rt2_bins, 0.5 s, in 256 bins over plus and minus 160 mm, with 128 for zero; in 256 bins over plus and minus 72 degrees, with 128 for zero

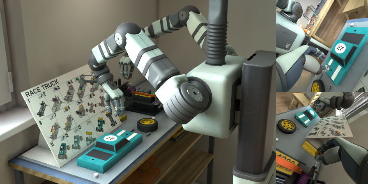R 550 -256 188, 0 1 -100, 19 98 1, 11, tips 13 26 104, 20 50 105, 5 50 106, -8 36 47. L 433 52 150, 0 -1 -100, 97 -24 1, 24, tips 13 -21 104, 20 -57 106, 5 -57 106, -9 -34 55. Base. Camera -377 1283 772, 46 -82 -35, -87 -49 -1

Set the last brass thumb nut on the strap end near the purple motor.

0 130 95 86 128 128 142 255 128 128 128 128 128 128 128 128 128 128 128 128 128 128 128 128 128 128 180 128 128 128 128 128 128 128 128 128 128 128 128 128 128 128
